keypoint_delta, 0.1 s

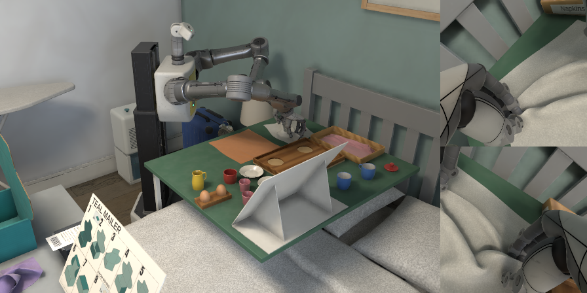R 355 959 1930, -4 100 -2, 90 4 43, 12, tips 17 39 133, 24 66 135, 7 68 135, -11 67 131. L 305 960 2089, -3 100 -1, -94 -4 -35, 0, tips 19 -50 130, 24 -64 134, 7 -64 133, -11 -63 131. Base. Camera 978, -1 47 88, 100 1 0

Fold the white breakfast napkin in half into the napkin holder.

R500500500510500505489499495t500506497i499496499m500497499r500497500 Lt499496499i500507498m500501500r500502500 B500500500
